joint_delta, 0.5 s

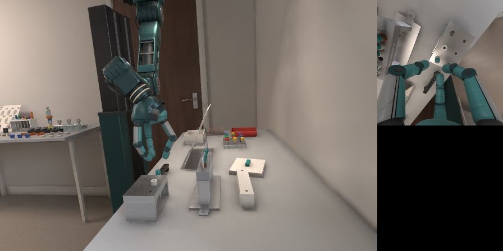R joints 81 22 82 40 -98 103, 215 -414 140, 0 0 -100, -100 -7 0, 25, tips 0 -35 152, 12 7 152, -12 7 152. Torso joints 826. Base. Camera 459 -938 317, -25 95 -18, 97 24 -7

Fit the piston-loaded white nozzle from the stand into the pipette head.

R508498381514589416501t500500500i500500500m500500500 B500500500
